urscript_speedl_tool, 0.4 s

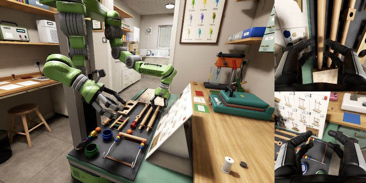R -64 217 425, 82 58 -3, -4 0 -100, 39, tips 18 -28 147, 18 27 146, -18 28 146, -18 -27 146. L 146 379 761, -20 98 2, -92 -19 35, 28, tips 18 22 146, 18 -22 146, -18 -22 146, -18 22 146. Base. Camera 462, 1 33 94, 100 -3 0

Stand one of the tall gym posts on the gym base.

speedl(in_tool([0.000, 0.000, 0.000, 0.00, 0.00, 0.00]), a=5) # right
rq_move(176) # right
set_thumb([0.000, 0.000, 0.000]) # right
set_index([0.000, 0.000, 0.000]) # right
set_middle([0.000, 0.000, 0.000]) # right
set_ring([0.000, 0.000, 0.000]) # right
speedl(in_tool([0.000, 0.003, 0.073, 0.00, 0.00, 0.00]), a=5) # left
rq_move(198) # left
set_thumb([0.000, 0.000, 0.000]) # left
set_index([0.000, 0.000, 0.000]) # left
set_middle([0.000, 0.000, 0.000]) # left
set_ring([0.000, 0.000, 0.000]) # left
set_base([0.000, 0.000, 0.000])
